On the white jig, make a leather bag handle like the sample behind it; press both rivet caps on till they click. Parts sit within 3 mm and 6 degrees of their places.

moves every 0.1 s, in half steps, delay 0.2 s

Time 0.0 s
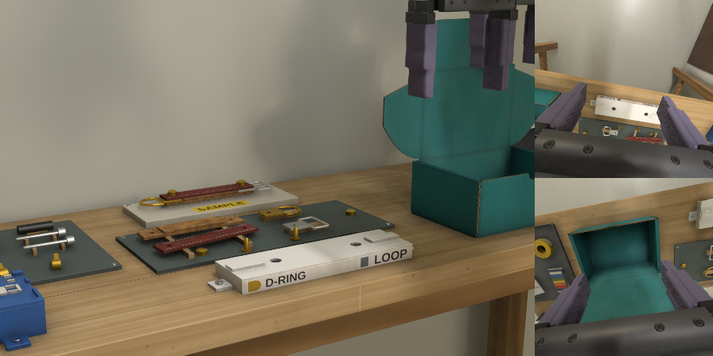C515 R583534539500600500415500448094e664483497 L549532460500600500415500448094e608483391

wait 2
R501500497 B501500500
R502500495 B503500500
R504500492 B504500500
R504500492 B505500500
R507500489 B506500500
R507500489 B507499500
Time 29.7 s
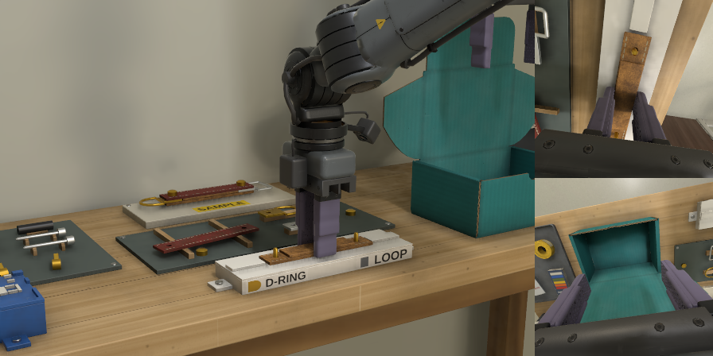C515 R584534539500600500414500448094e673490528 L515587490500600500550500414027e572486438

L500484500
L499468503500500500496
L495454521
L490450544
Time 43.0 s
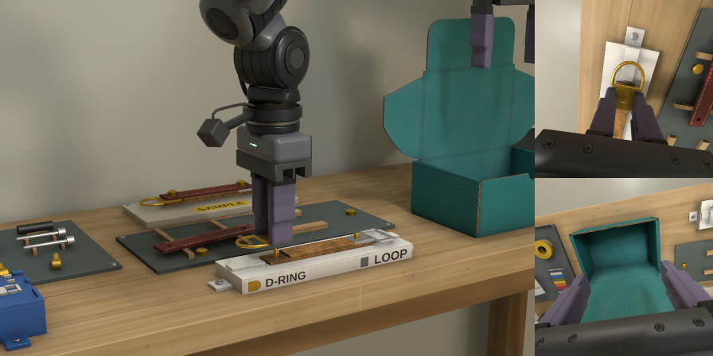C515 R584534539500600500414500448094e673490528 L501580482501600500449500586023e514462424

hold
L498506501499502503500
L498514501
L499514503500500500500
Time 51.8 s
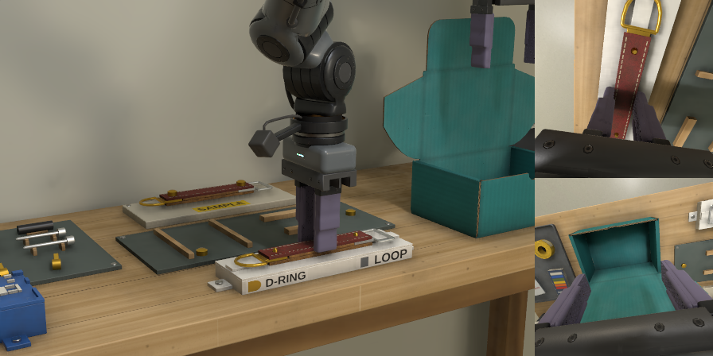C515 R584534539500600500414500448094e673490528 L515585490500600500449500586027e519469428

hold
hold
hold
hold
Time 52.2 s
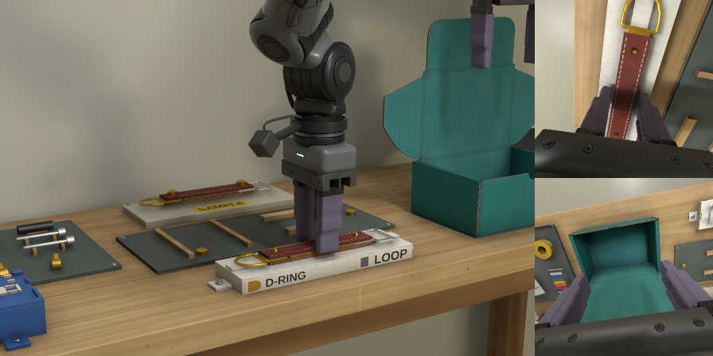C515 R584534539500600500414500448094e673490528 L515585490500600500449500586037e519469428

L500490500
L500472500
L480460503500500500485
L450458510
L426466519
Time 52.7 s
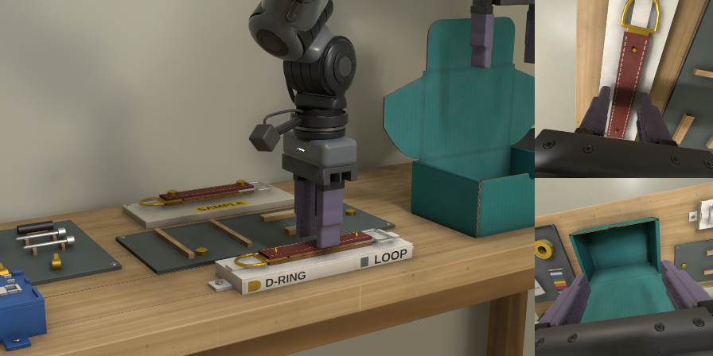C515 R584534539500600500414500448094e673490528 L515582490500600500449500586037e519467427

L412482521
L406496522
L403502520
L413512519
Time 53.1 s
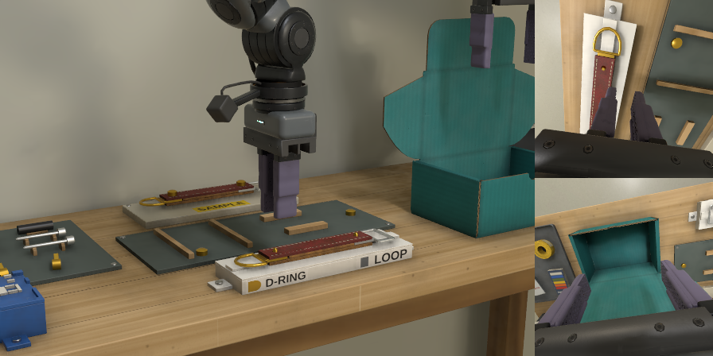C515 R584534539500600500414500448094e673490528 L497575494500600500449500586022e511465432

L432528517
L459536511
L482536504
L496526499
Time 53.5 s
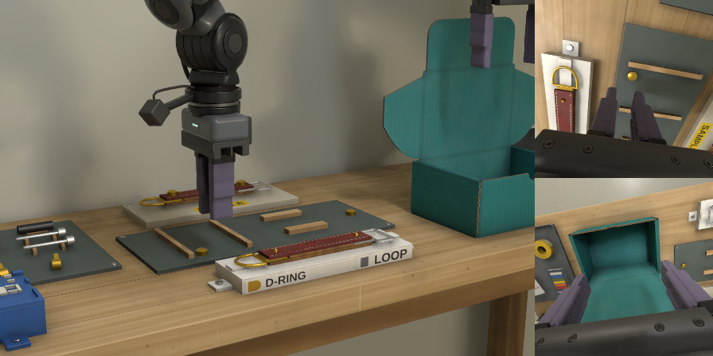C515 R584534539500600500414500448094e673490528 L481578497500600500449500586022e509466441

hold
L500502500
L500500500
hold
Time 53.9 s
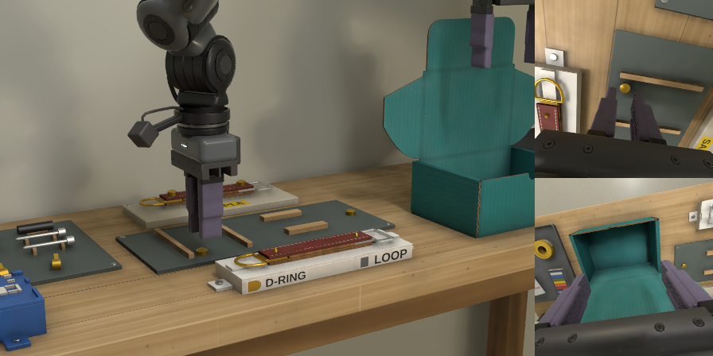C515 R584534539500600500414500448094e673490528 L479584498500600500449500586022e509468446

L500508500
L500522500
L501528502
L500526500
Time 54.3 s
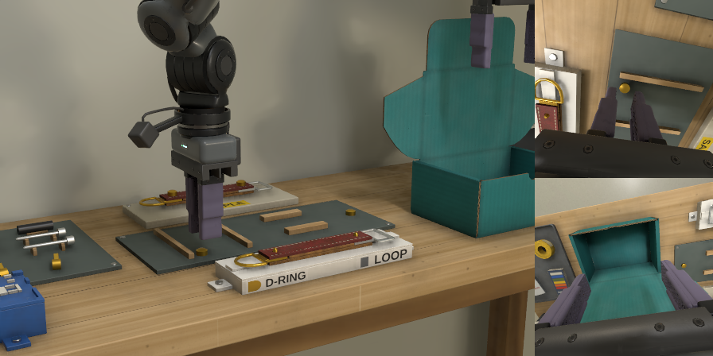C515 R584534539500600500414500448094e673490528 L479584498500600500449500586022e510469446

L500520500
hold
hold
L499500498500500500478
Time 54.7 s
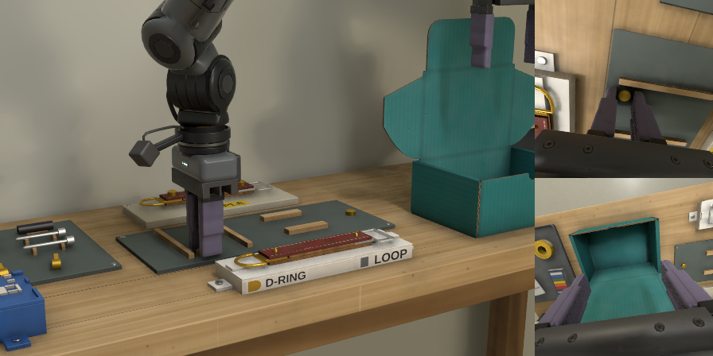C515 R584534539500600500414500448094e673490528 L479590498500600500449500586022e511471450

hold
L500500500
hold
hold
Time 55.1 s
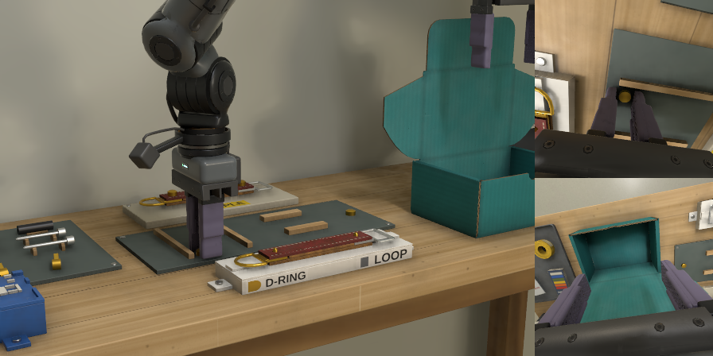C515 R584534539500600500414500448094e673490528 L479590498500600500449500586022e511471450

hold
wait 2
L500484500
L502464499
L506444493500504500500
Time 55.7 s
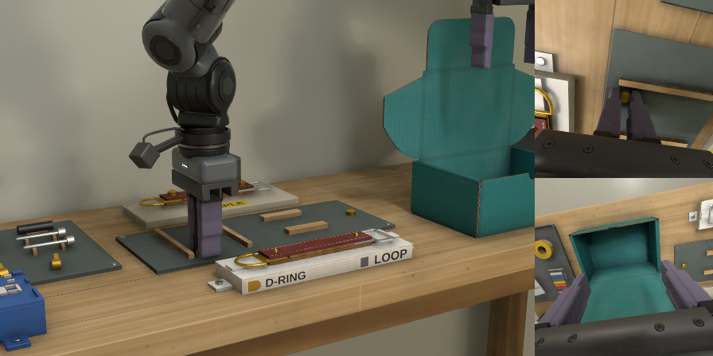C515 R584534539500600500414500448094e673490528 L479590498500600500449500586014e511471450

L519434487500506500500
L541446472500508500500
L565466461499510498500e507476431
L575484454499508498500
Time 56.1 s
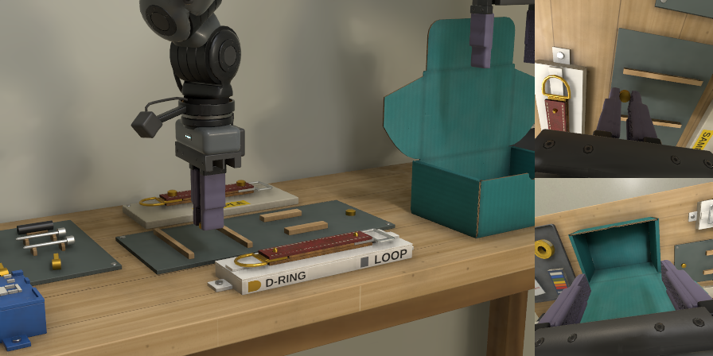C515 R584534539500600500414500448094e673490527 L481579496499600500451500587014e508466441

L575498454502508499500
L564512460502508499500
L552522468500508500500
L528526483
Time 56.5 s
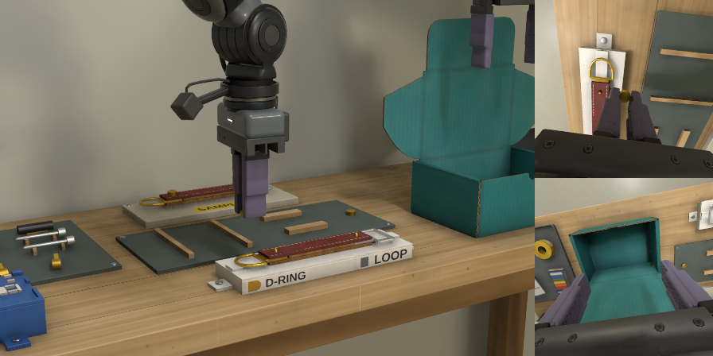C515 R584534539500600500414500448094e673490527 L496574487500600500457500590014e510461426

L509526495
L500516500
hold
L500500500
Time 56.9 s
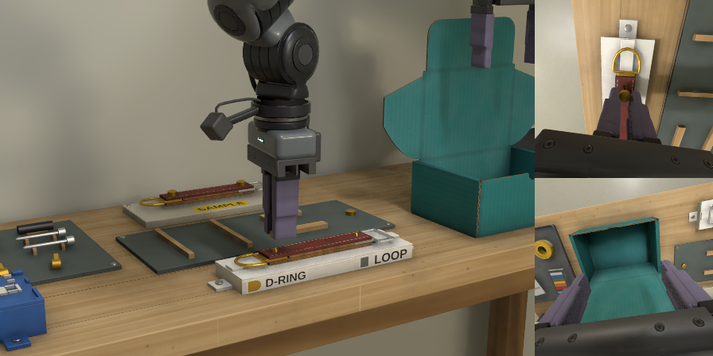C515 R584534539500600500414500448094e673490527 L503580483500600500461500592014e513461424

hold
hold
L498508501499500498500
L498514501
L500514500
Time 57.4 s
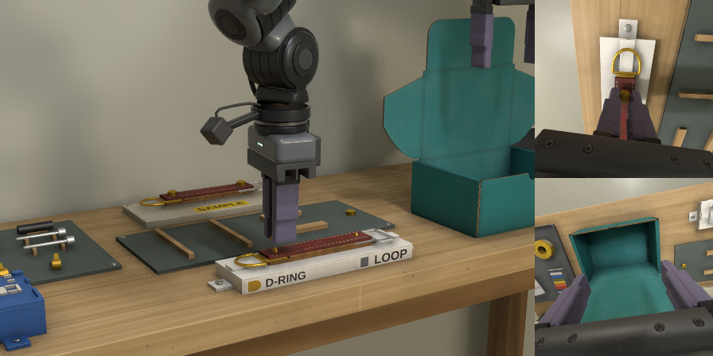C515 R584534539500600500414500448094e673490528 L503580483500600500461500592014e513462425

L500512500
L500508500
hold
hold
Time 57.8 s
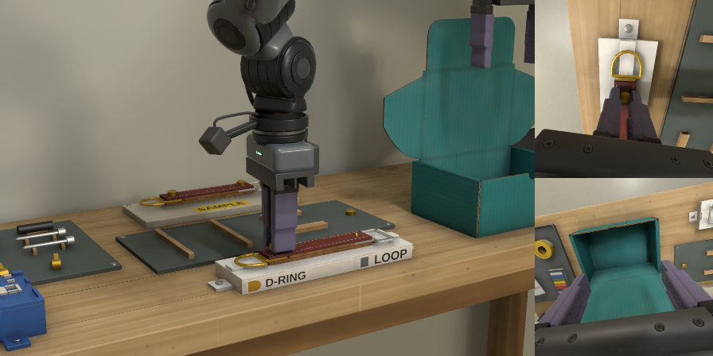C515 R584534539500600500414500448094e673490528 L503583483500600500461500592014e514464426

hold
L500500500500500500510
L500500500500500500508
hold
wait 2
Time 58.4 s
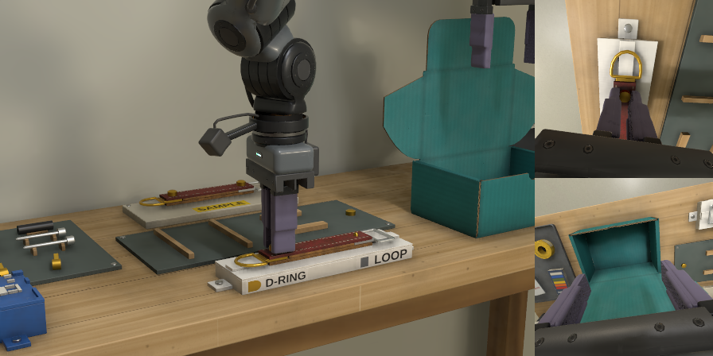C515 R584534539500600500414500448094e673490528 L503583483500600500461500592014e514464426

hold
L500496500
L500488500
L497484499
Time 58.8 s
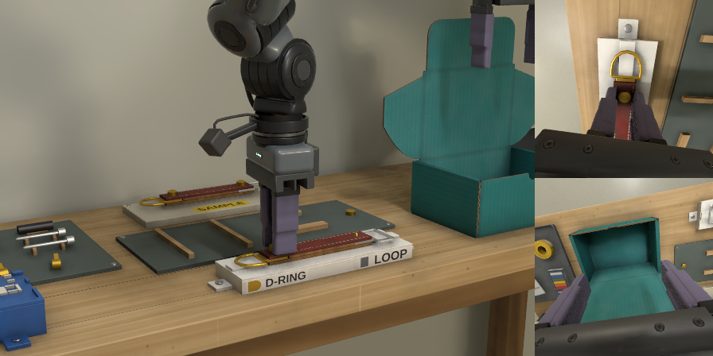C515 R584534539500600500414500448094e673490528 L503583483500600500461500592022e514464426

L493486498
L492492496
hold
hold
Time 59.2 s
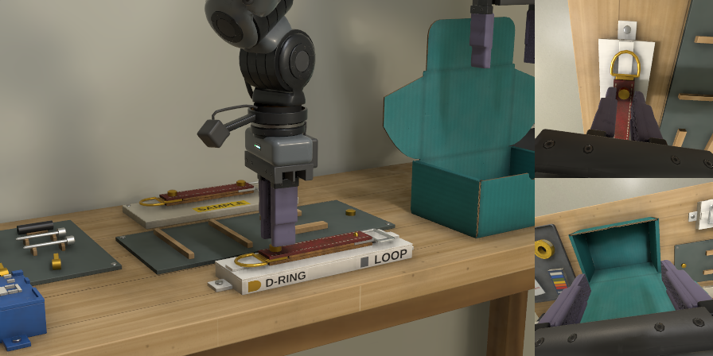C515 R584534539500600500414500448094e673490528 L502581483500600500461500592022e513462425

L502500499500500500478
hold
hold
hold
hold
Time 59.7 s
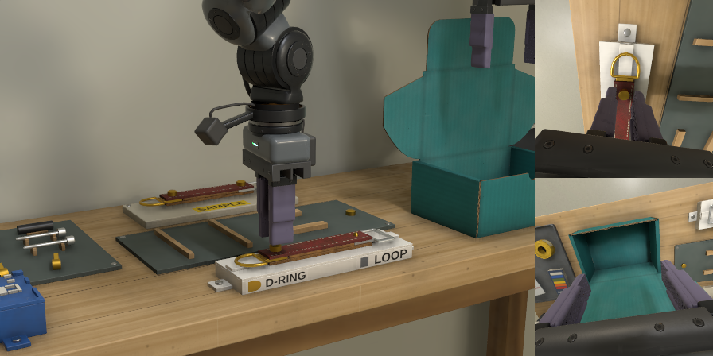C515 R584534539500600500414500448094e673490528 L502580482500600500461500592022e513462425

hold
L500502500
L500508500
L500514500
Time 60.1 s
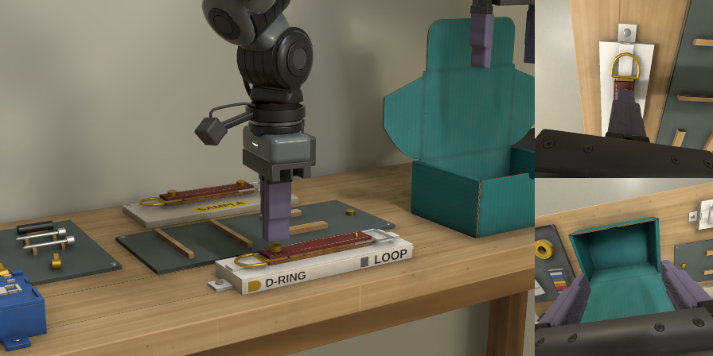C515 R584534539500600500414500448094e673490528 L502580482500600500461500592000e513462425

L500518500
L500518500
L500526500
L500530500
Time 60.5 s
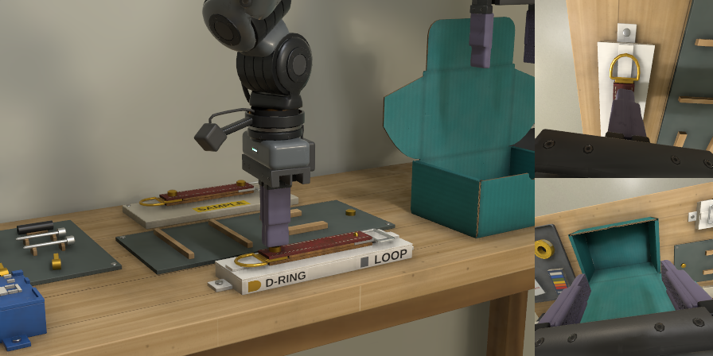C515 R583534538500600500414500448094e673490528 L502582482500600500461500592000e513463425

hold
hold
hold
L502512499
L503494503501500502522
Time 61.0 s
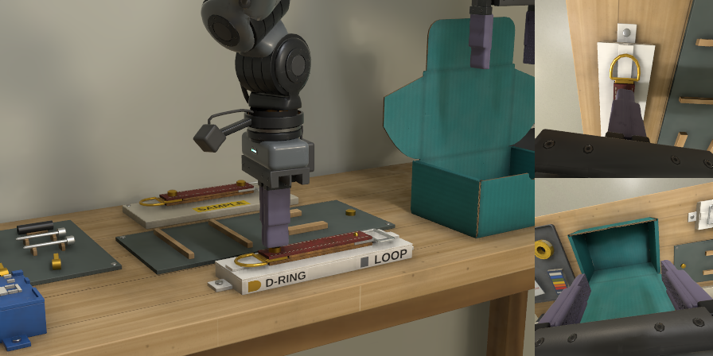C515 R583535538500600500414500448094e673490527 L502582482501600500461501592000e513463426

L509472520501502497500
L518456543502504495500
L527466567504504492500
L538486582505504490500
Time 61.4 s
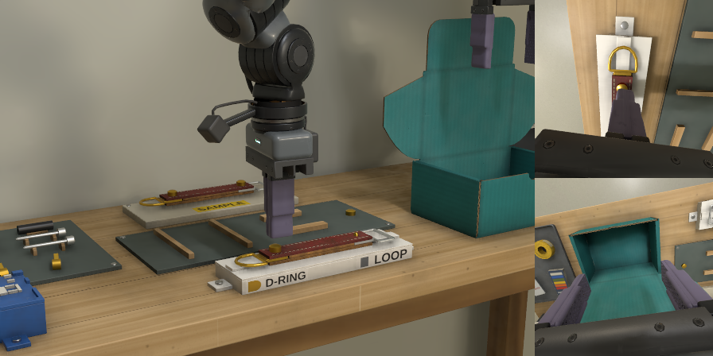C515 R584534538500600500414500448094e673490528 L503578485502600500462500592005e512462425

L543496589505506490500
L541498589503506490500
L541500589503504490500
L541500589503504490500
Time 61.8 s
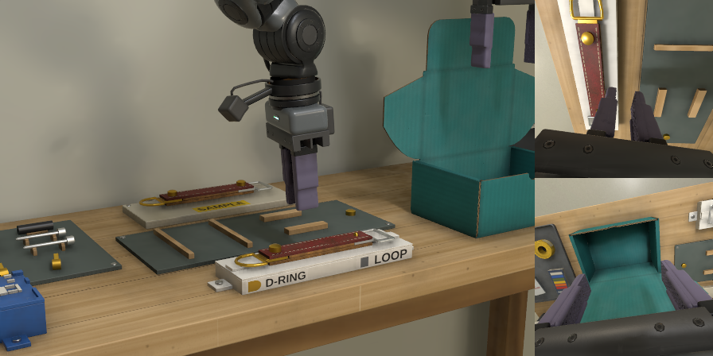C515 R584534539500600500414500448094e673490528 L511575503509600503466500594022e513467434

L540500587503506490500e522532571
L539500588503506490500
L540502587503504490500
L540506586503504490500
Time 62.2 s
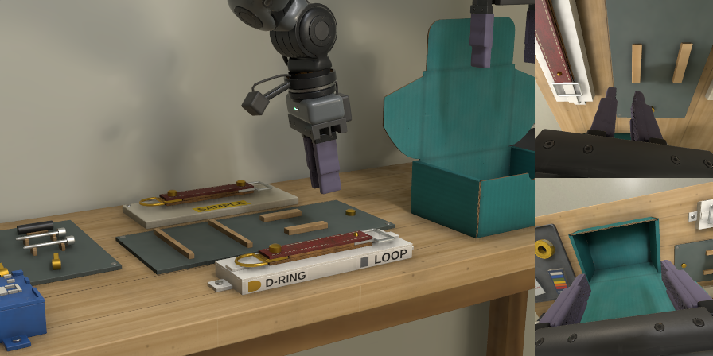C515 R584534539500600500414500448094e673490528 L520575523517598505469500595022e517475449

L534520569504506492500
L525532551504504492500
L513534525502502495500
L503530509
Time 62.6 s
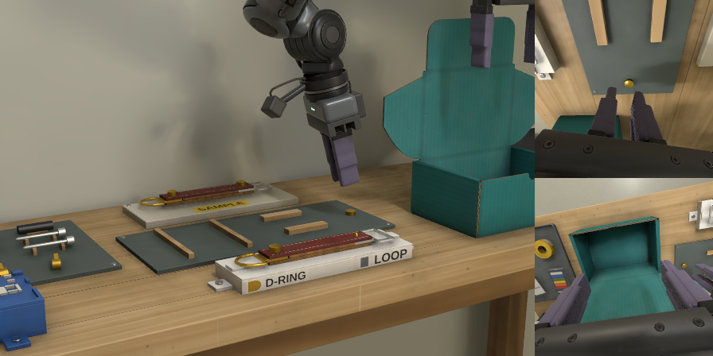C515 R584534539500600500414500448094e673490528 L528578540523597507473500596022e521479466

L499518498500500500500
hold
L498500501
hold
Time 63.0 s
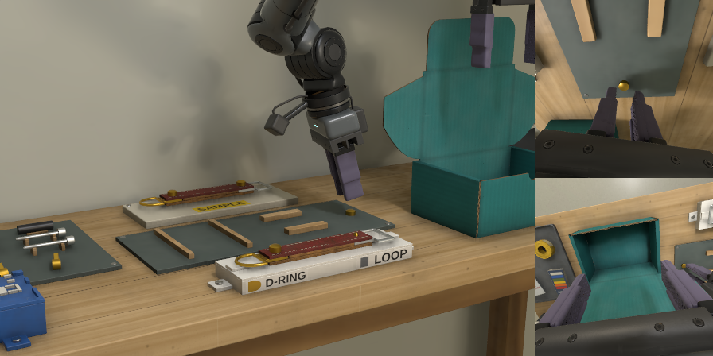C515 R584534539500600500414500448094e673490528 L529583542525597507473500596022e523480472

L500504500
L502516499
L504528499
L504528499
L499524498
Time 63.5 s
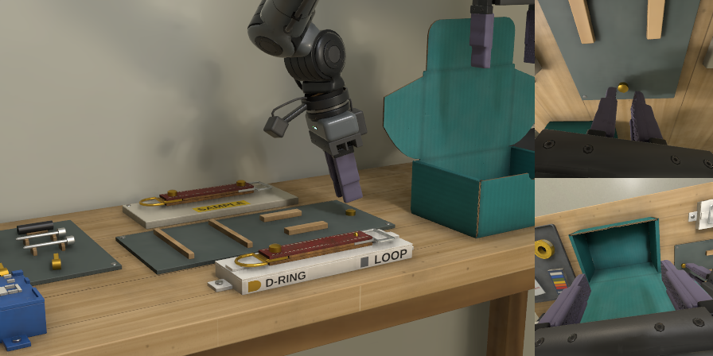C515 R584534539500600500414500448094e673490528 L530585542525597507473500596022e524480474

L497514499
L500504500
hold
L500500500500500500478
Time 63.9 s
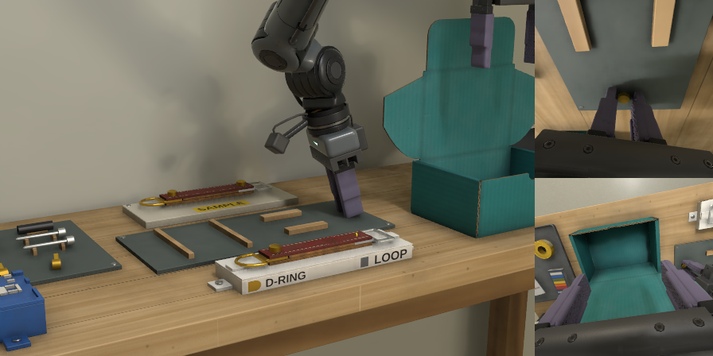C515 R584534539500600500414500448094e673490528 L530590541525596507473500596022e525480476

hold
hold
hold
hold
hold
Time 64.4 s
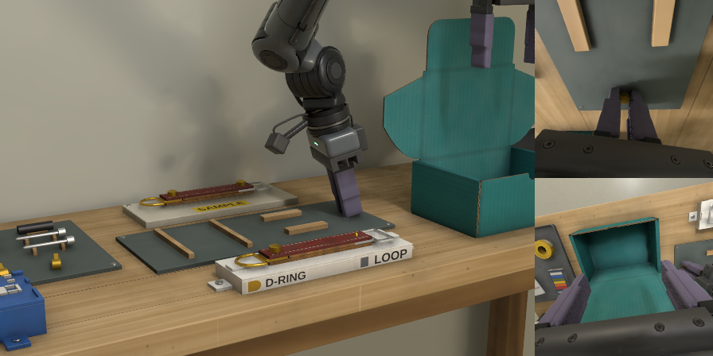C515 R584534539500600500414500448094e673490528 L530590542525597507473500596014e525480476

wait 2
L500482500
L499460498
L499442485
L498432467
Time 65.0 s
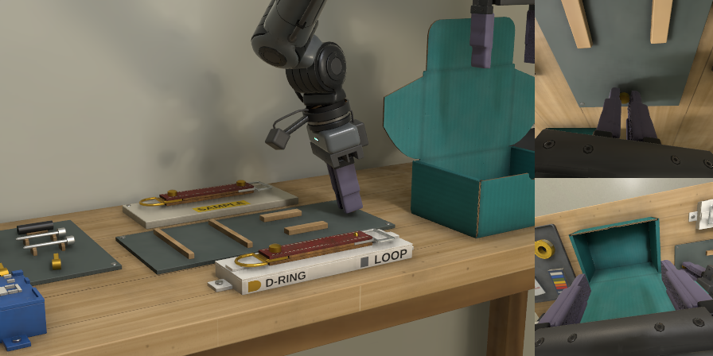C515 R584534539500600500414500448094e673490528 L530587542525597507473500596014e524480474

L496446437
L496470414
L498488403e494486407
L496498401
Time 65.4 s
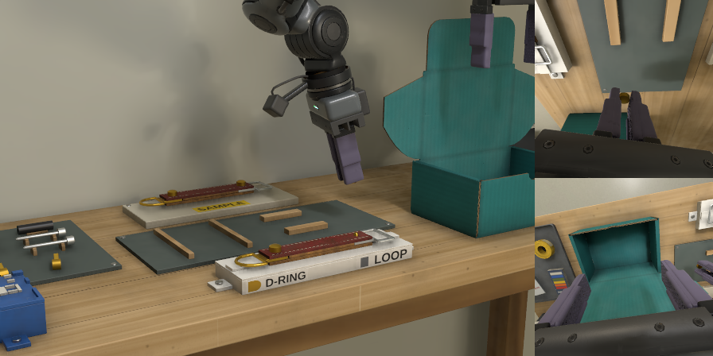C515 R584534539500600500414500448094e673490527 L529574532525597507473500596014e520478461

L496502401
L495504404
L494510413
L495518429
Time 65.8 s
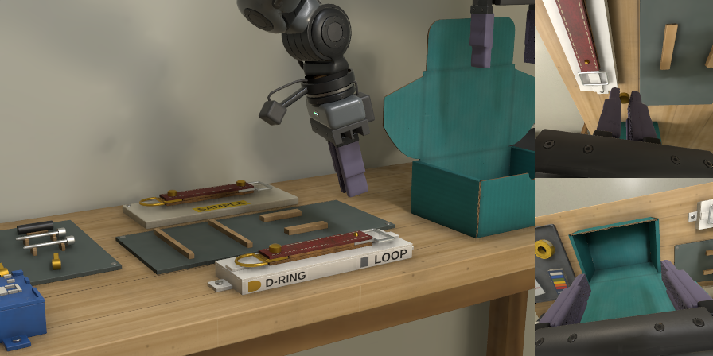C515 R584534539500600500414500448094e673490527 L528574510525597507473500596014e518474441

L498526460
L500528487
L502518499
hold
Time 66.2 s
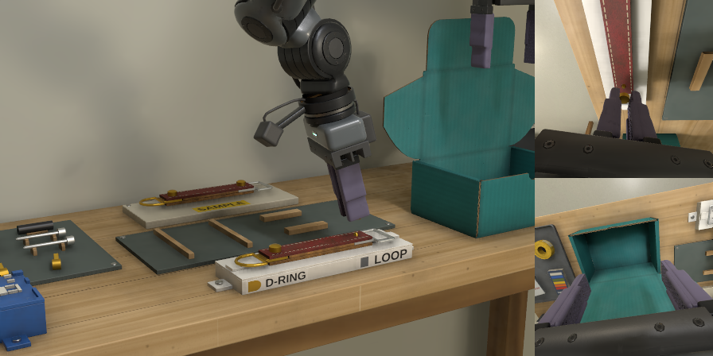C515 R584534538500600500414500448094e673490527 L527578497525596507473500596014e518469430

hold
L500500500
L500502500
L500508500
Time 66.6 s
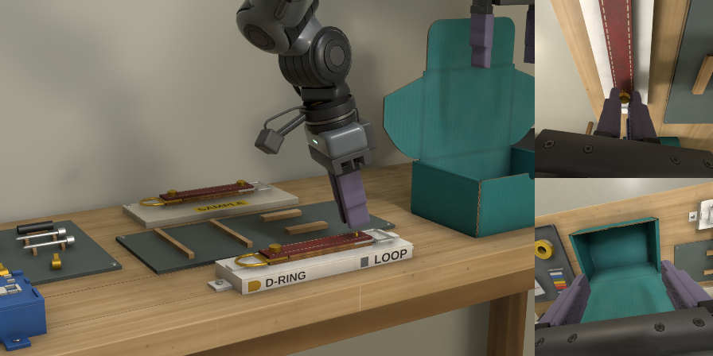C515 R584534539500600500414500448094e673490528 L527580497525597507473500596014e519470431

L501514502
L501516502
L500512500
L500506500
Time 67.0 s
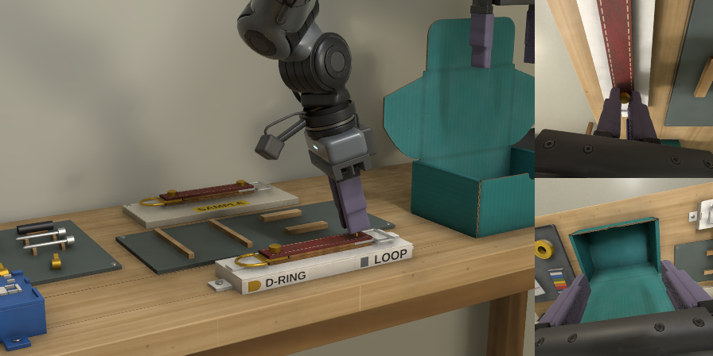C515 R584534539500600500414500448094e673490528 L528582497525596507473500596014e519471432

hold
hold
L500502500500500500510
L500502500500500500508
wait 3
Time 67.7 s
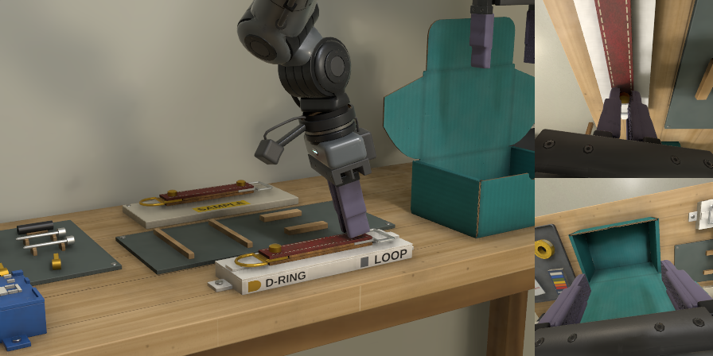C515 R584534539500600500414500448094e673490528 L527583498526596507473500596014e519471433

hold
L502494499
L502482499
L500482500497500510500
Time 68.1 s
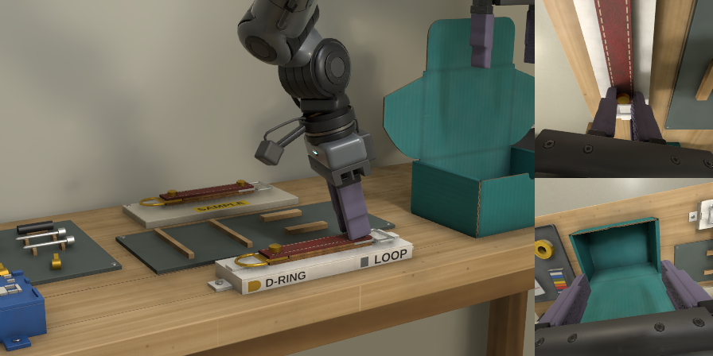C515 R584534539500600500414500448094e673490528 L528583498525596507473500596022e519471433

L498490501493500522500
L502500499491500529500
L502502499493500532500
L500500500493500526500
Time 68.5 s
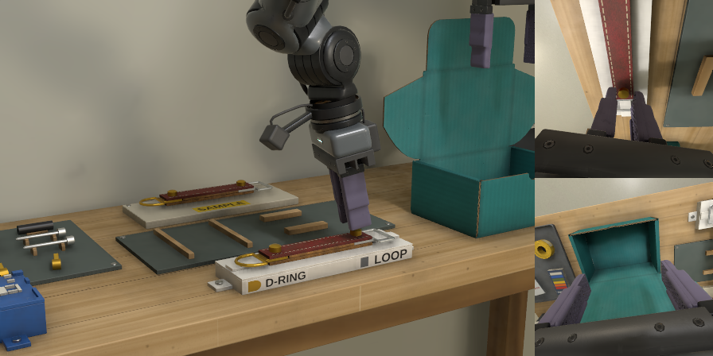C515 R584534539500600500414500448094e673490527 L527580498518598505473500596022e519470431

L500500500496500512500
L499500503
hold
L500500500500500500478
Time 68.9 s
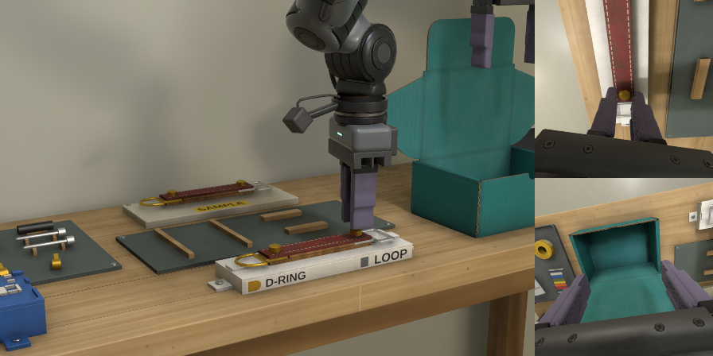C515 R584534539500600500414500448094e673490528 L528580498500600500473500596022e521471430

hold
hold
hold
hold
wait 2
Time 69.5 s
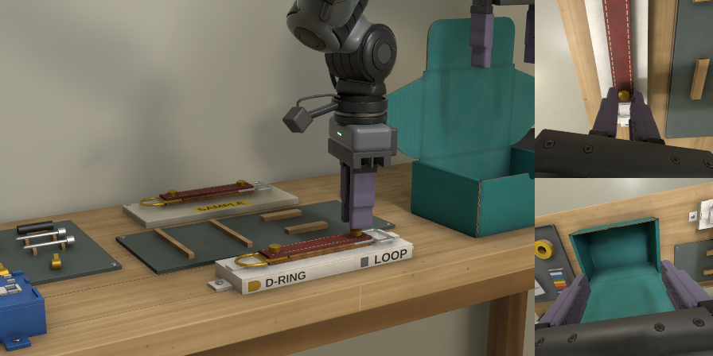C515 R584534539500600500414500448094e673490528 L528580497500600500473500596012e521471430

hold
L500504500
L500512500
L501518502
L500518500
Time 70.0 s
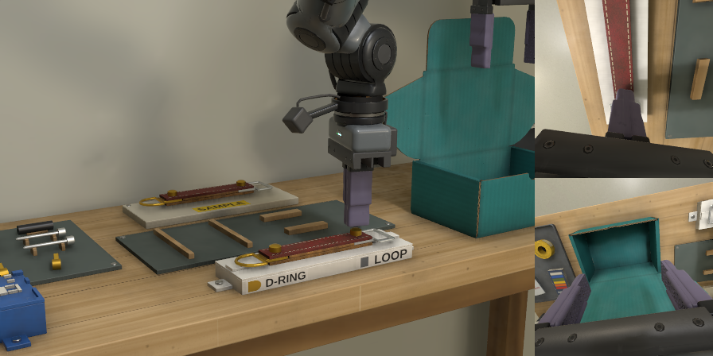C515 R584534539500600500414500448094e673490528 L528581497500600500473500596000e521471430

L502522499
L502528499
L502532499
hold
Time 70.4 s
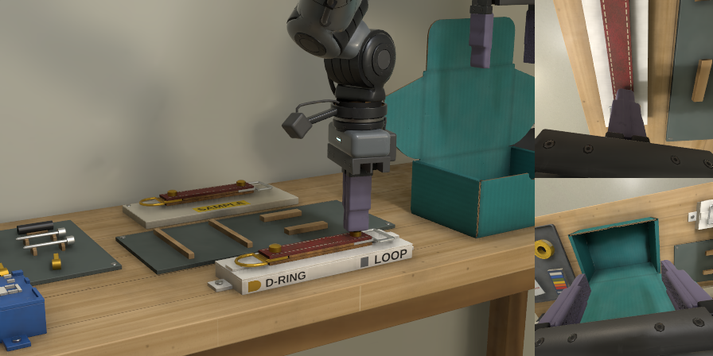C515 R583534538500600500414500448094e673490528 L527582498500600500474500596000e522472431

hold
L502514499
L502492499500498500540e503498490
L502458499502500499540e497488480
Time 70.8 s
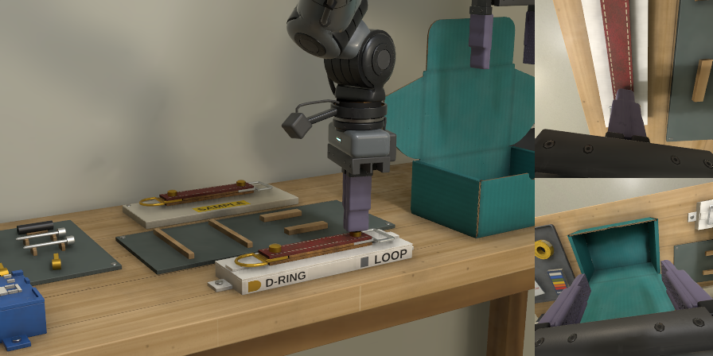C515 R583535538500600500414500448094e673490527 L527582498500600499474501596000e522472431

L496424499503500501540
L478414491501500502540
L464420483500500500540
L443438472497500499540
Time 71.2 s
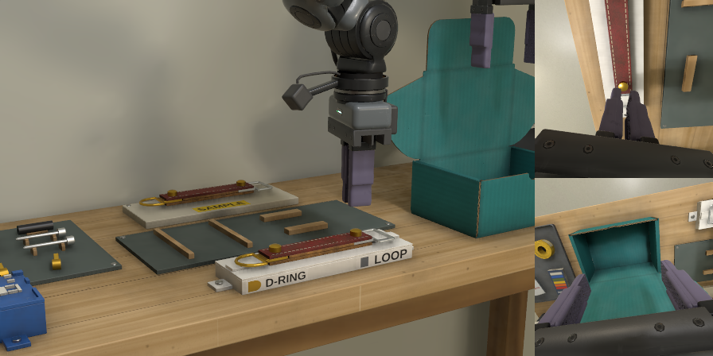C515 R584534539500600500414500448094e673490527 L526569497500600501473499596025e519468426

L426456465497500499540
L422468467500500500540
L429474468
L446482475
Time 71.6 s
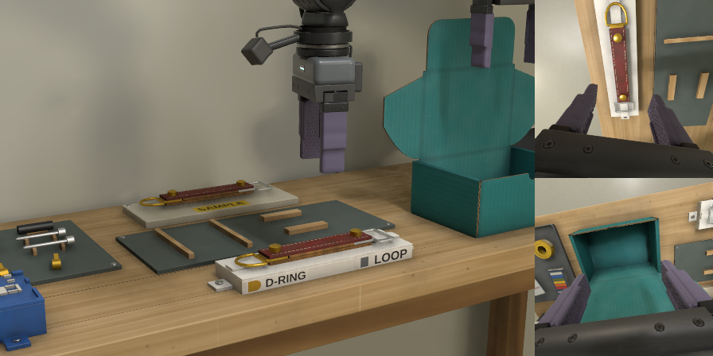C515 R584534539500600500414500448094e673490527 L514559491500600500473500596075e513460422

L465488485
L483494494
hold
hold
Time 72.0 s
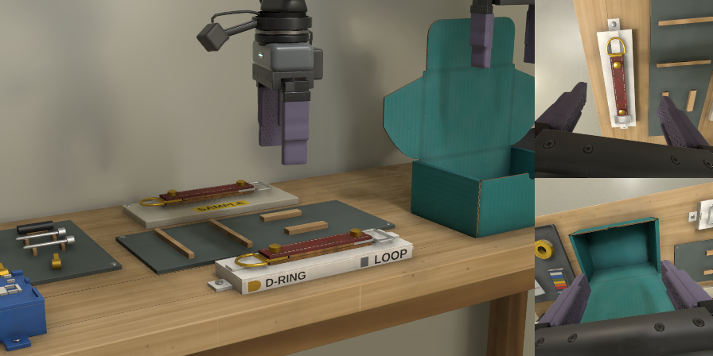C515 R584534539500600500414500448094e673490527 L503555487500600500473500596094e507452420

hold
hold
hold
hold
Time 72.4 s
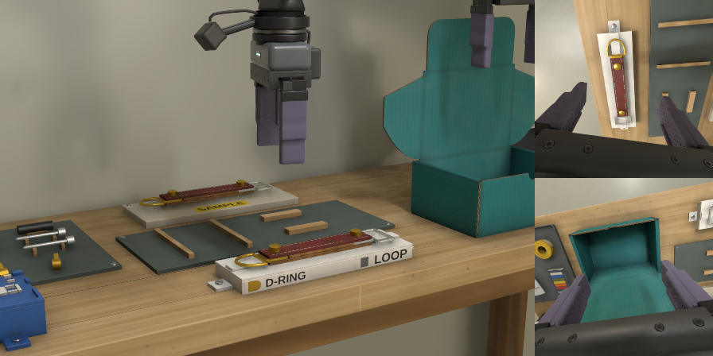C515 R584534539500600500414500448094e673490528 L503555487500600500473500596094e507451420

hold
hold
hold
hold
